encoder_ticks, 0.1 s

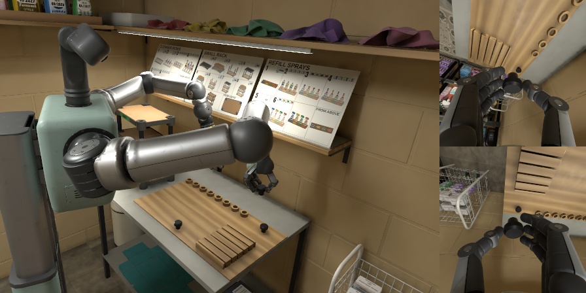R joints 109 32 -103 96 -70 6 34, 623 -114 1098, 26 16 -95, -53 85 0, 33, tips 0 -24 145, 23 22 146, 0 26 147, -23 20 146. L joints 104 43 -95 110 -72 4 20, 560 127 1092, 23 -25 -94, 76 66 1, 33, tips 0 26 145, 23 -22 147, 0 -24 147, -23 -22 147. Torso joints 798. Base. Camera 57 -887 1619, 42 83 -37, 90 -42 6
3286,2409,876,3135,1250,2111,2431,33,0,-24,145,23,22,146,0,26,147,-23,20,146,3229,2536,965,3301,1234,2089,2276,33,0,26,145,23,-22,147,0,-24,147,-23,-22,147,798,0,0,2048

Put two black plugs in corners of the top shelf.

3358,2384,864,3143,1244,2179,2440,18,0,-21,144,23,21,146,0,22,146,-23,19,146,3330,2514,938,3347,1234,2157,2360,17,0,21,144,23,-22,146,0,-20,146,-23,-20,147,799,0,0,2048
